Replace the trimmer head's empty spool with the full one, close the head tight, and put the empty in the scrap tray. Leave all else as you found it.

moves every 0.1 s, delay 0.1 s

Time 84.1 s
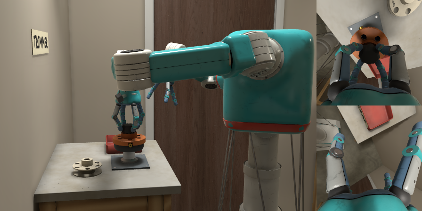C510 R499557625463590477450501587126t500427623i596500608m500573623r403500608e565541684 L477568541500600500406500465042t500528623i528500623m500473623r472500623e488516469

L501498500500552500500t500482492m500524488
L501498500501553500500i477500489
L501498500501552499500
L501498500500552499500
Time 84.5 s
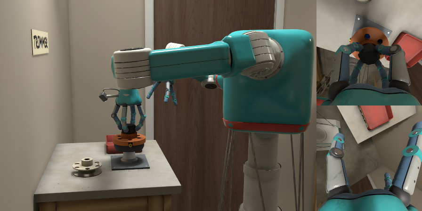C510 R499557625463590477450501587126t500427623i596500608m500573623r403500608e565541684 L477569541500600500409500542041t500527623i527500622m500473623r473500623e488515469

L501498501500552500500
L501498501501552500500
L501498500501553500500
L501498501500553500500
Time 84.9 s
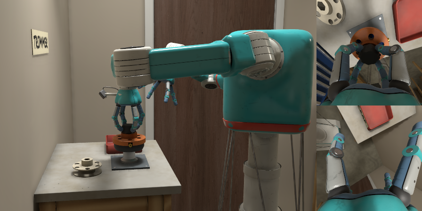C510 R499557625463590477450501587126t500427623i596500608m500573623r403500608e565541684 L477569541500600500466500594041t500527623i527500622m500473623r473500623e488514469

L501498501500552500500
L502498500501552500500e500495499
L502498500501552499500
L502498501500552499500
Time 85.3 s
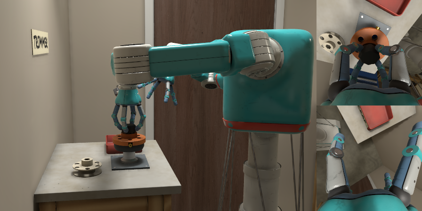C510 R499557625463590477450501587126t500427623i596500608m500573623r403500608e565541684 L477569541500600500542500591041t500527623i527500622m500473623r473500623e488513469

L502498501500552500500
L502498500500552500500
L502498500500553500500
L502498500501553499500
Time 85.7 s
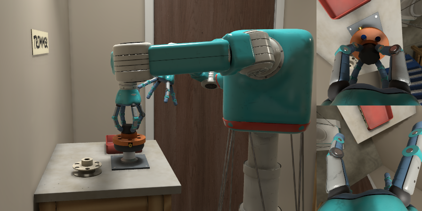C510 R499557625463590477450501587126t500427623i596500608m500573623r403500608e565541684 L477569541500600500594500534041t500527623i527500622m500473623r473500623e488512469

L502498500501552499500
L502498500500552500500
L502498500500552500500
L502498500500552500500
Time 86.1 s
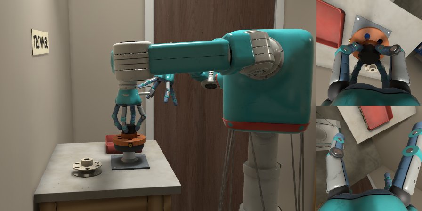C510 R499557625463590477450501587126t500427623i596500608m500573623r403500608e565541684 L477569541500600500590500457041t500527623i527500622m500473623r473500623e488511469

L502498500500552499500
L502498500500552499500
L502498500500549500500
L502498500500531500500
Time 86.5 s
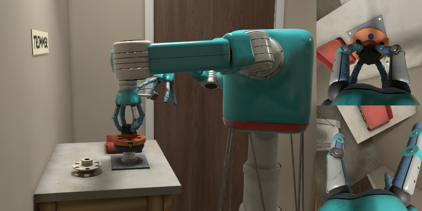C510 R499557625463590477450501587126t500427623i596500608m500573623r403500608e565541684 L477569541500600500530500405041t500527623i527500622m500473623r473500623e488511469

L501498500500511500500
hold
hold
L501498500500499500500t500487495i483501493m500518492r518501492
L501498500500495500500t500495498i494500498m500506498r506500498
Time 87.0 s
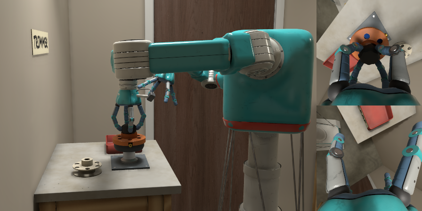C510 R499557625463590477450501587126t500427623i596500608m500573623r403500608e565541684 L477569541500600500526500403041t500527623i527500622m500473623r473500623e488511469

L501498500500484500500t500501500i501500500m500499500r499500500
L501498500500472500500t500502500i502500500m500498500r498500500
L502498500500460500500t500503500i503500500m500497500r497500500
L502498499500451500500t500504500i504500500m500496500r496500500
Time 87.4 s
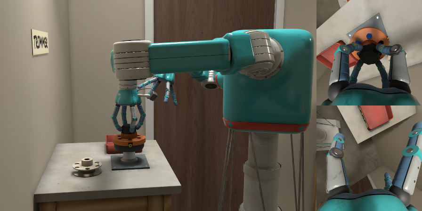C510 R499557625463590477450501587126t500427623i596500608m500573623r403500608e565541684 L477569541500600500554500416046t500530623i529500623m500471623r470500623e488511469

L501499499499447500500t500507500i507500500m500492500r493500500
L500499499499446500500t500505500e500499499
L501499500500446500500m500495500r496500500
L501498500500447501500m500498500
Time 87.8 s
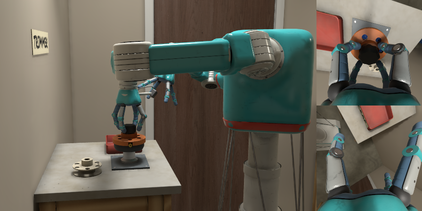C510 R499557625463590477450501587126t500427623i596500608m500573623r403500608e565541684 L477569541500600500600500490059t500536623i536500623m500464623r464500623e488511469

L501498499499447501500
L501499499500447500500
L501499500500447500500
L500498500500446500500
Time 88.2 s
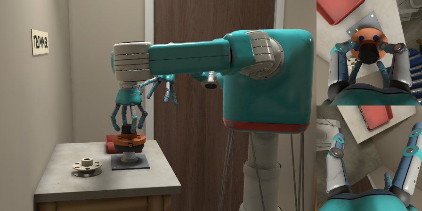C510 R499557625463590477450501587126t500427623i596500608m500573623r403500608e565541684 L478569541500600500576500565060t500536623i537500623m500463623r463500623e488512469

L500498500499446501500
L501499499499447501500
L501499500500447500500
L501499500500447500500
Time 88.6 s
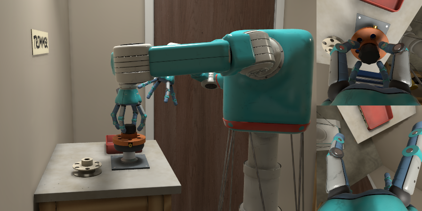C510 R499557625463590477450501587126t500427623i596500608m500573623r403500608e565541684 L477569541500600500516500599060t500536623i537500623m500463623r463500623e488514469

L501499499500447500500
L501498499499446501500
L501498500499446501500
L501499501500447501500
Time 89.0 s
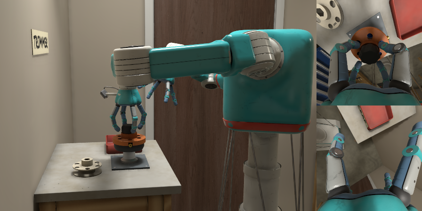C510 R499557625463590477450501587126t500427623i596500608m500573623r403500608e565541684 L477569541500600500432500573060t500536623i537500623m500463623r463500623e488515469

L501499500500447500500
L501499499500446500500
L501499499500446500500
L501498500499447500500
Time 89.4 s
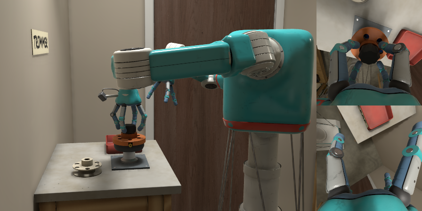C510 R499557625463590477450501587126t500427623i596500608m500573623r403500608e565541684 L477569541500600500401500511060t500536623i537500623m500463623r463500623e488516468

L501498500499447500500e500500500
L501499500500447501500
L501499499500447501500
L501499499500450500500
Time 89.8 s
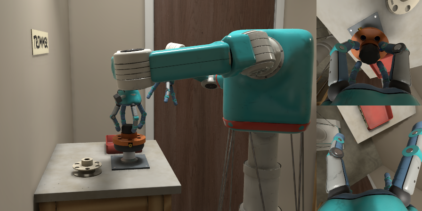C510 R499557625463590477450501587126t500427623i596500608m500573623r403500608e565541684 L478569541500600500423500436060t500536623i537500623m500463623r463500623e488517468

L500498500500469500500
L500498500500489500500
hold
hold
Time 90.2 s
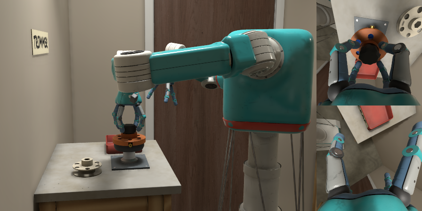C510 R499557625463590477450501587126t500427623i596500608m500573623r403500608e565541684 L477569541500600500452500412060t500536623i537500623m500463623r463500623e488518468

Lt500496500i497500500m500504500r504500500
L501499500500505500500t500488500i489500500m500512500r512500500
L501499500500523500500
L501499500500542500500t500488500i489500500m500512500r512500500
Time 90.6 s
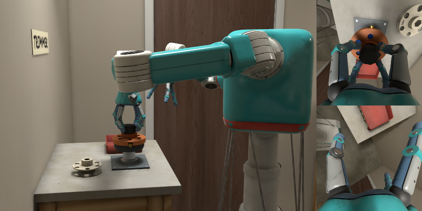C510 R499557625463590477450501587126t500427623i596500608m500573623r403500608e565541684 L477569541500600500440500420044t500528623i530500623m500471623r471500623e488517468

L501499500500550500500t500499500m500501500r501500500
L501499500500552500500t500493497i492500497m500511496r510500496
L502499500500552500500t500486493i482500492m500521491r520500491
L501499500500552500500t500480491i476500488m500527487r527500487
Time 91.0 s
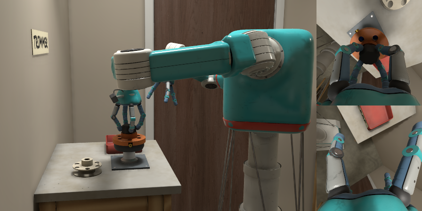C510 R499557625463590477450501587126t500427623i596500608m500573623r403500608e565541684 L477569541500600500400500494041t500527623i527500623m500473623r472500623e488516469

L501499499500552500500
L502498499501552500500t500482492
L502498499500552499500
L502498499500553499500
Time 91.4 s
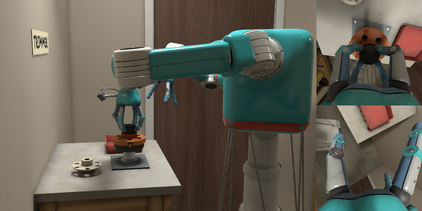C510 R499557625463590477450501587126t500427623i596500608m500573623r403500608e565541684 L477569541500600500419500559040t500527623i526500622m500473623r472500623e488515469

L502498499500553500500
L502498499501552500500
L502498499500552499500
L502498499500552500500
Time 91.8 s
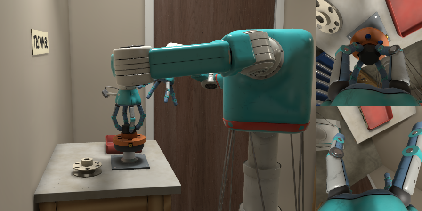C510 R499557625463590477450501587126t500427623i596500608m500573623r403500608e565541684 L477569541500600500495500600040t500527623i527500622m500473623r473500623e488514469

L502498499500552500500
L502498499500552500500
L502498499500552499500
L502498498500552499500
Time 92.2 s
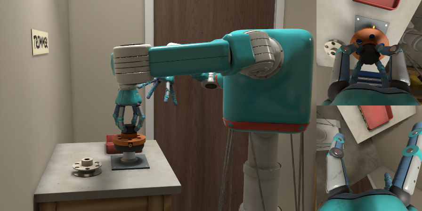C510 R499557625463590477450501587126t500427623i596500608m500573623r403500608e565541684 L477569541500600500559500581040t500527623i527500622m500473623r473500623e488513469

L502498498500552500500
L501498499500552500500
L501498499500552499500
L501498498500553499500
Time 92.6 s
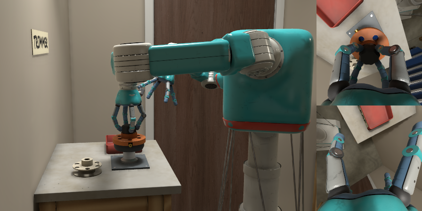C510 R499557625463590477450501587126t500427623i596500608m500573623r403500608e565541684 L477569541500600500600500505040t500527623i527500622m500473623r473500623e488512469

L501498499500553500500
L501498499500552500500
L501498499500552500500
L501498499500552500500
